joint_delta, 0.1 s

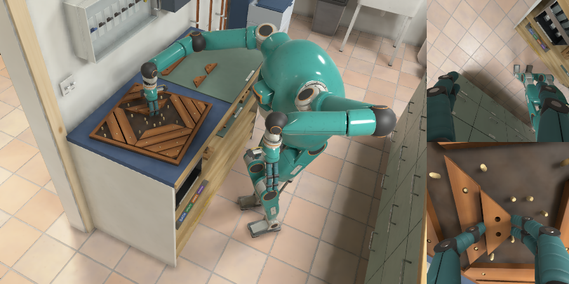R joints 90 43 -64 64 77 -88 -62, 619 -197 45, 1 -5 -100, -18 98 -5, 38, tips 0 -28 145, 12 28 146, -12 27 146. L joints 73 129 -52 130 -63 77 -65, 301 415 224, 0 -1 -100, 0 -100 1, 126, tips 0 75 145, 12 -74 147, -12 -74 147. Torso joints 433. Base. Camera 750 1151 1209, -23 -66 -71, -96 26 6

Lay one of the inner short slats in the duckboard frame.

R496498499500498504501485t500518494i500484496m500484496 B500500500
